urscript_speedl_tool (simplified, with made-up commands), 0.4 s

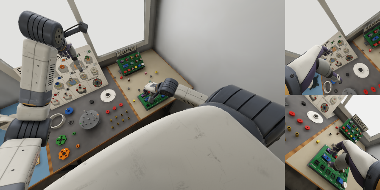R 47 610 361, -1 100 0, -67 0 74, 24, tips 15 28 124, 24 66 125, 6 66 125, -10 41 66, -22 39 60. L -310 353 398, 1 100 0, 53 0 -85, 96, tips 15 12 123, 21 -106 124, 4 -106 125, -13 -107 122, -28 -104 102. Base. Camera 689, 0 86 52, 100 -1 0

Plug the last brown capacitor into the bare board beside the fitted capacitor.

right: speedl(in_tool([0.000, 0.000, 0.000, 0.00, 0.00, 0.00]), a=5)
right: rq_move(192)
right: set_thumb([0.000, 0.000, 0.000])
right: set_index([0.000, 0.000, 0.000])
right: set_middle([0.000, 0.000, 0.000])
right: set_ring([0.000, 0.000, 0.000])
right: set_little([0.000, 0.000, 0.000])
left: speedl(in_tool([0.000, 0.000, 0.000, 0.00, 0.00, 0.00]), a=5)
left: rq_move(0)
left: set_thumb([0.000, 0.000, 0.000])
left: set_index([0.000, 0.000, 0.000])
left: set_middle([0.000, 0.000, 0.000])
left: set_ring([0.000, 0.000, 0.000])
left: set_little([0.000, 0.000, 0.000])
set_base([0.000, -0.009, -0.002])
